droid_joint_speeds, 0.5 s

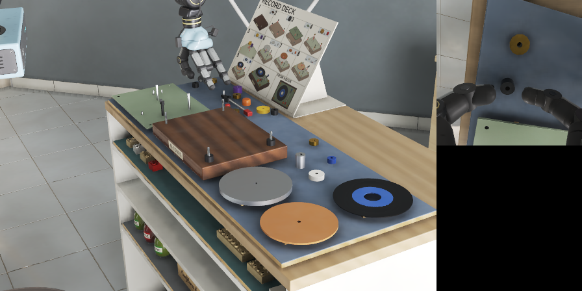R joints -47 63 -16 85 22 36 86, 669 435 40, 2 -3 -100, 42 -90 4, 32, tips 0 -29 158, 30 125 157, 0 27 160, -30 123 159. Torso joints 675. Base. Camera 291 -1661 795, 19 89 -42, 97 -22 -4

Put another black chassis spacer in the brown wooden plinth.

[0.01, 0.06, 0.01, -0.02, 0.01, -0.04, 0.00, 0.85, 0.000, 0.010, 0.000, 0.000, 0.000, 0.000, 0.000, -0.011, 0.000, 0.000, 0.000, 0.000, 0.000, 0.000, 0.000, 0.000]
